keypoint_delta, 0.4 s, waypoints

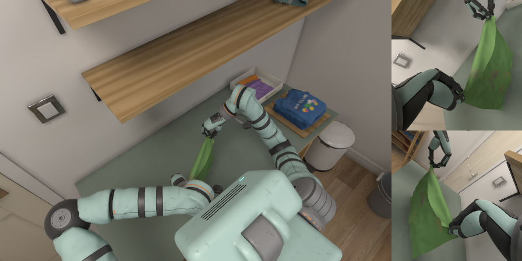R 10 678 507, -9 99 5, -97 -8 -21, 0, tips 11 31 105, 16 39 104, 4 40 105. L -96 700 304, -9 99 4, 57 9 -81, 0, tips 14 -34 102, 18 -46 104, 3 -47 104. Base. Camera 1720, -5 78 62, 100 7 0

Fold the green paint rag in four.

R480522509480498515480495515t504517494i500492496m500496498 L481522509480500510476494517t500495498i499505498m500501499 B500500500
